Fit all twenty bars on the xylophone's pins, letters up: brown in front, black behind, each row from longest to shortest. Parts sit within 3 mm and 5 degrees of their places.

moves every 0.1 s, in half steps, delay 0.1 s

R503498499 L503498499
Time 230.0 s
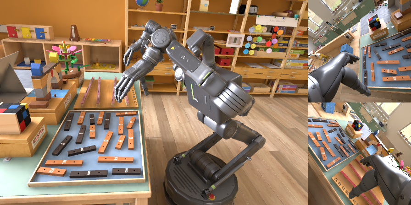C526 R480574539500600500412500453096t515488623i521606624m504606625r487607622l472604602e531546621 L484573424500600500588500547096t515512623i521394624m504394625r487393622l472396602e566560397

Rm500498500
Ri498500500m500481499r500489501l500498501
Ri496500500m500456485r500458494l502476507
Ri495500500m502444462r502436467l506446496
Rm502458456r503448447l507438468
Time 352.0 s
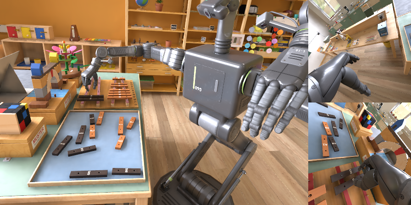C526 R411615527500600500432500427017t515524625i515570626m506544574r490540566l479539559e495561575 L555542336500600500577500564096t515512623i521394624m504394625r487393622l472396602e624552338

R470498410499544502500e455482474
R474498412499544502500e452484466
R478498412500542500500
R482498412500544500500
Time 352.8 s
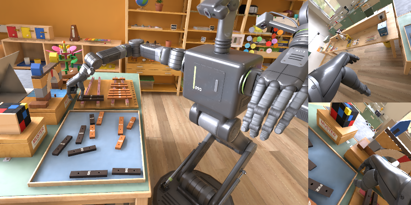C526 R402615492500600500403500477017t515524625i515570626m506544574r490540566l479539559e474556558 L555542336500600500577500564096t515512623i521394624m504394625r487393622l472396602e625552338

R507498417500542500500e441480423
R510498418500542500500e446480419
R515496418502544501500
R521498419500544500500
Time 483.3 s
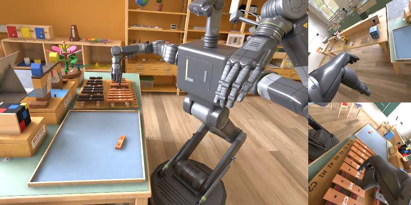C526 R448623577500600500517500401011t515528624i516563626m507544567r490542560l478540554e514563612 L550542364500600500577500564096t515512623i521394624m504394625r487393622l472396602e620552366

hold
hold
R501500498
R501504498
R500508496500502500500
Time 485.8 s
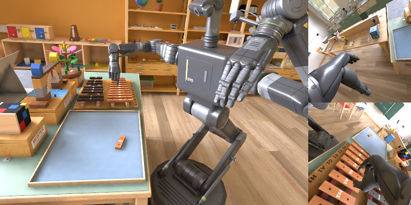C526 R444616564500600500527500404019t515523624i516570625m507543570r490540562l478540556e506561610 L551542364500600500577500564096t515512623i521394624m504394625r487393622l472396602e620552366

R465492383500472500500t500502500l500500502
R469498381500472500500i499499500r500500502
R473498381499472502500r500500502
R477498378500470500500l501499502
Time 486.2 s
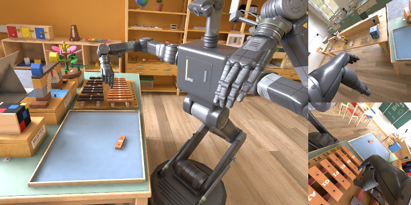C526 R438615541501600500545500411017t515525624i515569625m507544574r490540565l478540558e487558601 L550542364500600500577500564096t515512623i521394624m504394625r487393622l472396602e620552366

R482498380498470499500
R487498379498470499500
R494498378499470502500e420482422
R503498377499470502500e426480414
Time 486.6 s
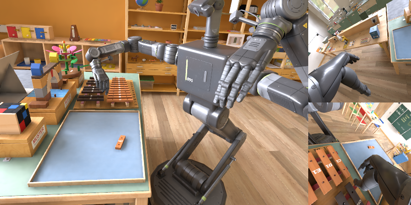C526 R435615517501600500563500422016t515525624i515569625m507544574r490540566l479539560e470556586 L550542364500600500577500564096t515512623i521394624m504394625r487393622l472396602e620551366

R511496379499468502500
R520500383500470500500
R528498382498470499500
R536498384497470501500
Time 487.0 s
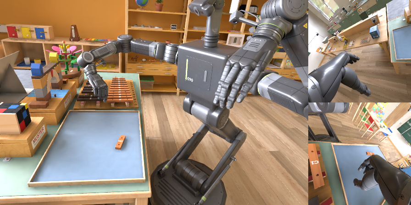C526 R438615493501600501578500437016t515525624i515569625m507544574r490540566l479539560e457553568 L550542364500600500577500564096t515512623i521394624m504394625r487393622l472396602e620551366

R543498387497468501500e463490402
R550498391499468502500
R554496393500470500500
R562498394500472500500
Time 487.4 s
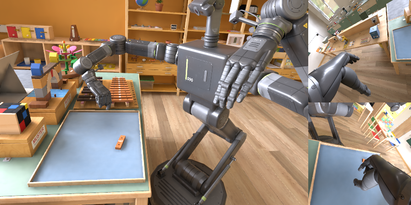C526 R447615471500600501590500456016t515525624i515569625m507544574r490540566l479539560e451552547 L550542364500600500577500564096t515512623i521394624m504394625r487393622l472396602e620551366

R565498398498472499500e488498395
R567504401498472499500e496498394
R567510406497472501500e502504394
R567530410499474502500e509520393
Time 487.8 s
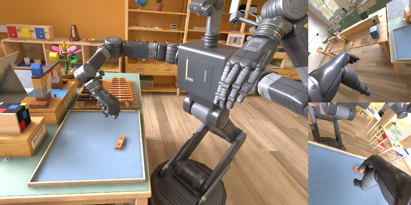C526 R460616450501600500597500474016t515525624i515569625m507544574r490540566l479539560e449552526 L550542364500600500577500564096t515512623i521394624m504394625r487393622l472396602e620551366

R560548420500476500500e515530399
R546560442500482500500e517536424
R530560466498488499500e513536449
R513546486e508526475
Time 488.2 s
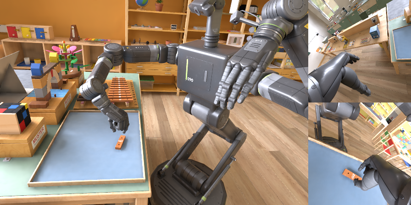C526 R470627437500600501599500487016t515525624i515569625m507544574r490540566l479539560e452559509 L550543363500600500577500564096t515512623i521394624m504394625r487393622l472396602e620551366

R504530497
R502514501
R501504503
hold
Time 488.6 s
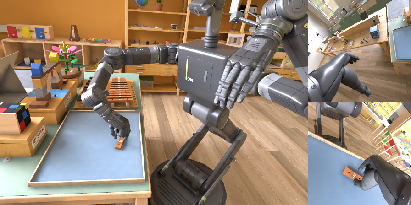C526 R470632437501600500599499488016t515525624i515569625m507544574r490540566l479539560e453561508 L550542364500600500577500564096t515512623i521394624m504394625r487393622l472396602e620551366

hold
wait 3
R500498504
R499498506
hold
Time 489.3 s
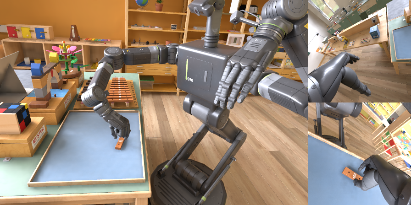C526 R470632437501600500599499488016t515525624i515569625m507544574r490540566l479539560e453561509 L550542364500600500577500564096t515512623i521394624m504394625r487393622l472396602e620551366

hold
hold
R503512504
R503524504
R503528504499498502500
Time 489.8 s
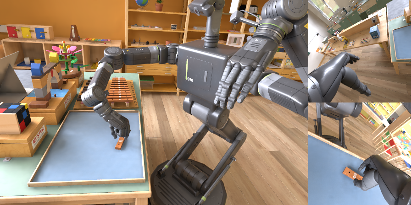C526 R470633437501600500599499488016t515525624i515569625m507544574r490540566l479539560e453563509 L550542364500600500577500564096t515512623i521394624m504394625r487393622l472396602e620551366

R499522502
hold
R501504503
R501498503
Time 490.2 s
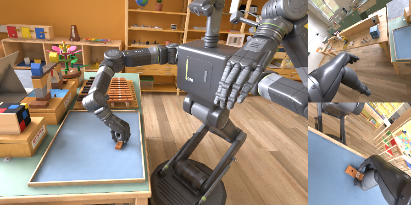C526 R470637437500600500599500489016t515525624i515569625m507544574r490540566l479539560e453564508 L550542364500600500577500564096t515512623i521394624m504394625r487393622l472396602e620551366

hold
hold
Rt500504500i500496500m499500501
hold
Rt500504500i501496500
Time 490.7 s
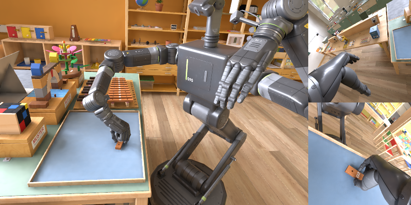C526 R470637437500600500599500489014t515526624i515567625m506544574r490540566l479539560e453564508 L550542364500600500577500564096t515512623i521394624m504394625r487393622l472396602e620551366

Rt500504500i501495500
Rt499501500
Rt500502499i500497499m500500499l500500499
Rt500504499i500496499m500500497r500501498l500500498
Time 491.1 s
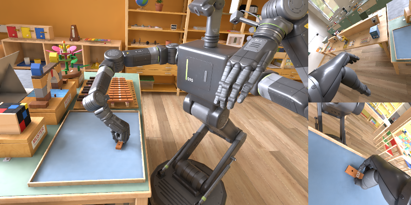C526 R470637437500600500599500489011t515528625i516564626m506544574r490540566l479539560e453564508 L550542364500600500577500564096t515512623i521394624m504394625r487393622l472396602e620551366

Rt501507499i500495499r500500497l500500497
R499492502m500500497
R501480503m500500497r500500497l500500497
R497458505500504500500m500500497l500501498
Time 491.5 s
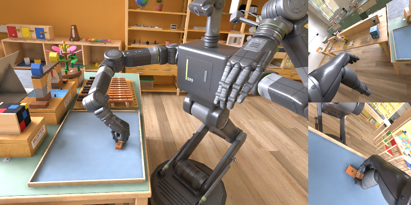C526 R470637437500600500599500489010t515529625i515564626m506544571r491540563l479539557e453564508 L550542364500600500577500564096t515512623i521394624m504394625r487393622l472396602e620551366

R493434514500510500500m500500497e490460526
R484420528500518500500r499501498l500501499e486452549
R476420546500530500500e483450576
R470434559501538498500e486462593
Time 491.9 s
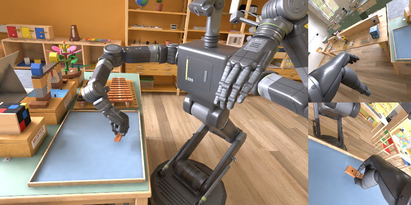C526 R468624441500600500598500480010t515529625i515564626m506544568r490541561l478540555e450555518 L550542364500600500577500564096t515512623i521394624m504394625r487393622l472396602e620551366

R464450565501542498500e492470600
R464470565500542500500e498480597
R465486563500542500500
R467494564500542500500
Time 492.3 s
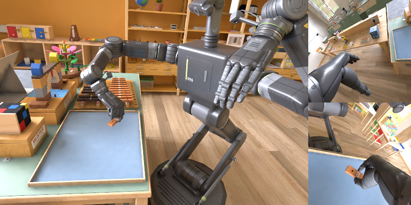C526 R462615453500600500588500453010t515529625i515564626m506544568r490541560l478540555e449551538 L550542364500600500577500564096t515512623i521394624m504394625r487393622l472396602e620551366

R467498564500542500500
R467498564500542500500
R467498564500542500500e521496581
R470498563500542500500
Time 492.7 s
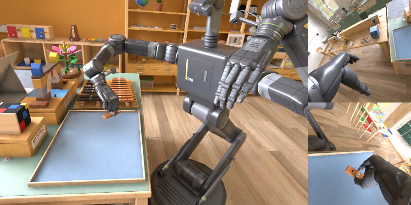C526 R455615465500600500571500429010t515529625i515564626m506544568r490541560l478540555e453551555 L550542364500600500577500564096t515512623i521394624m504394625r487393622l472396602e620551366

R470498563500542500500
R472498564500542500500
R469498565502542501500
R472498564502542501500
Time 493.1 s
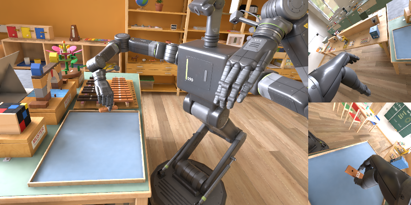C526 R449615478500600500547499412010t515529625i515564626m506544568r490541560l478540555e459551571 L550542364500600500577500564096t515512623i521394624m504394625r487393622l472396602e620551366

R472498564502542501500
R474498563500542500500
R476498564500542500500
R478498565500542500500
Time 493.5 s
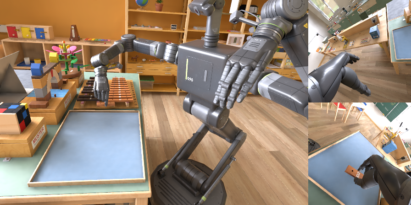C526 R443615491500600500519500402010t515529625i515564626m506544568r490541560l478540555e468554584 L550542364500600500577500564096t515512623i521394624m504394625r487393622l472396602e620551366

R478498565502542501500
R476498564502542501500
R479498563500542500500
R480498566500542500500e557520543
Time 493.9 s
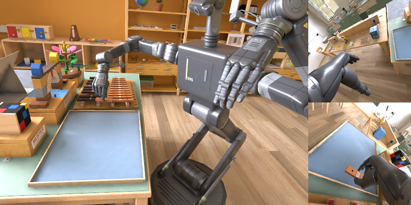C526 R438615503500600500490500400010t515529625i515564626m506544568r490541560l478540555e478557595 L550542364500600500577500564096t515512623i521394624m504394625r487393622l472396602e620551366

R482498565502542501500e556522540
R483498563502542501500e553520537
R484498566502542501500e555518533
R484498566500542500500
